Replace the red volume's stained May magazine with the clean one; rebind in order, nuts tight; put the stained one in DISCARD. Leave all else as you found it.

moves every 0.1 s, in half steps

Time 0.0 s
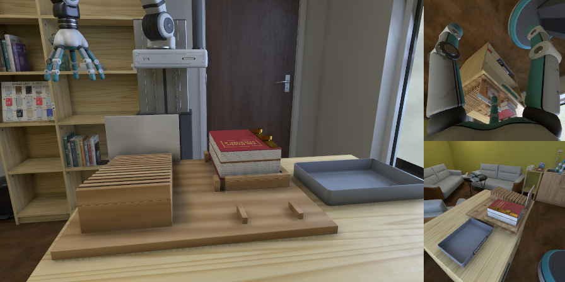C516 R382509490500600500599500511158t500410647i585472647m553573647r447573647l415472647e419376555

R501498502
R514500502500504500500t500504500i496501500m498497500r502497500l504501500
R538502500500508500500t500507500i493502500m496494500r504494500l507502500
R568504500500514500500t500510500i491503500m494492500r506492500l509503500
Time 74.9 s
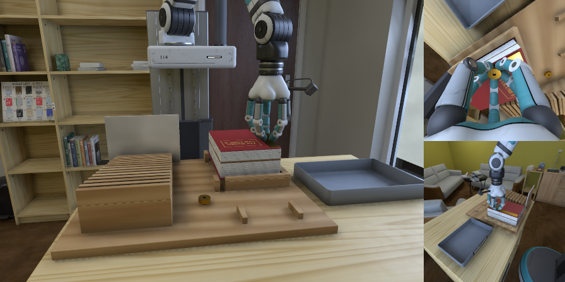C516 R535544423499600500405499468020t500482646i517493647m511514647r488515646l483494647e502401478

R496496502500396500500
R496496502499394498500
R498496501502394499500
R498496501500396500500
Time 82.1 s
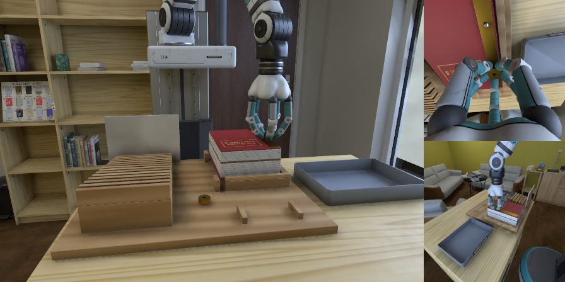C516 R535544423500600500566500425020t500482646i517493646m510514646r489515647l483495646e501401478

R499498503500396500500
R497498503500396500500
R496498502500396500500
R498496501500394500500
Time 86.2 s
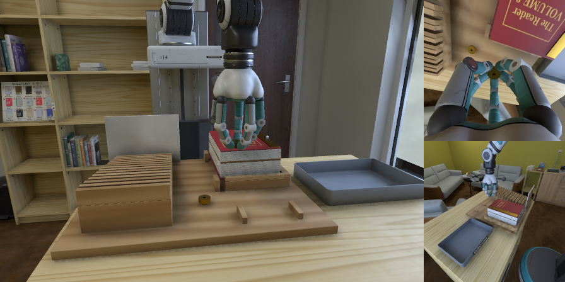C516 R512540391499600500588501453020t500481646i517494646m510514646r489515647l482495646e488411464

R460500450499614498500t499511494r511484489
R462500451498614501500t499511494
R462500451500612500500t499511494i486506492
R462504451500612500500t499511494
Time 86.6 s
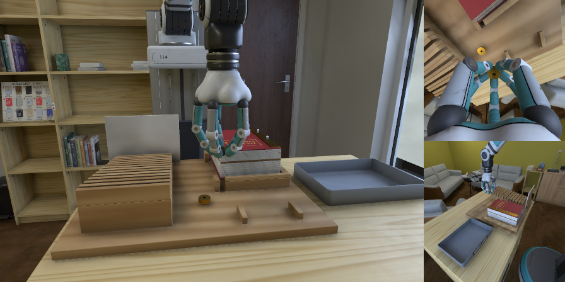C516 R503540378500600500511500401020t500481646i517494646m510514646r489515647l482495646e484418459

R465524457500608500500t499511494
R471548465498600501500t498511494i486507492
R482570480498576501500t498511494
R493584494497550499500t498512494
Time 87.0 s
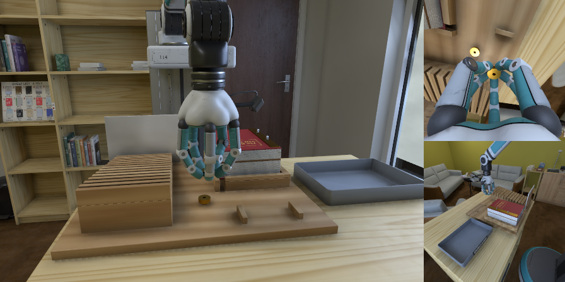C516 R498548370500600500447500415020t500481646i517494646m510514646r489515647l482495646e481431454

R498584501497534499500t498512494
R497574503500524500500t498511494
R499554503500514500500t498512493
R499534503t499509495i489505494m493489493r509487492l509504495
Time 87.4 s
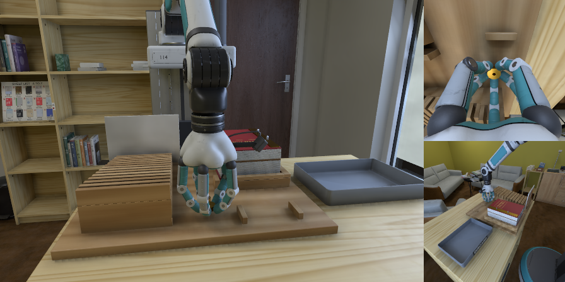C516 R497566370500600501428500430020t500481646i517494646m510514646r489515647l482495646e482444451

R498514501t500503499i496502498m498496498r503496498l503501499
Rt500499500i501500500m500501500r500501500l499500500
hold
Rt500499500m500501500r500501500
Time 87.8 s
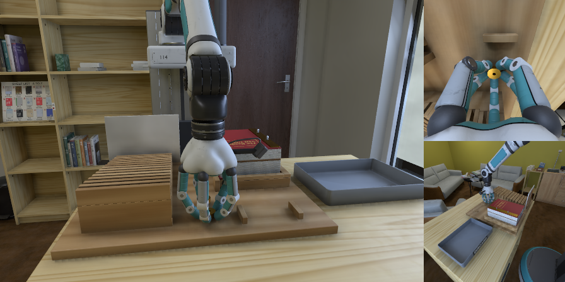C516 R497569370500600500428500431023t500480647i518493647m511516647r488516647l481494647e482445451

R497498503500502500500i501500500m500500499r499500500l499500500
Rt500497500i503499500m502502500r498502500l497499500
Rt500493499i506498499m505505499r496505499l494498499
Rt500494500i506499500m505505500r496506499l495498500
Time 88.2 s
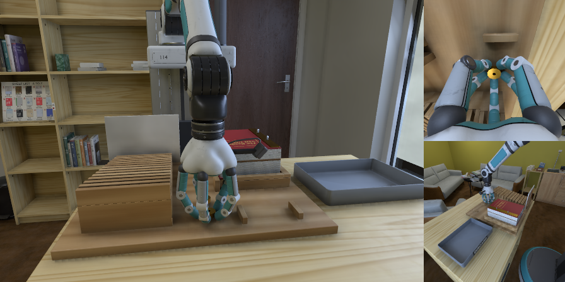C516 R497569370500600500427500432029t500477646i521492646m512518646r486518647l479493647e482445451

Rt500497500m503504500r498504499
Rm501502501
hold
Rr500500501
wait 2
R498474501t500496500i504499500m502503500r498502500l496499500
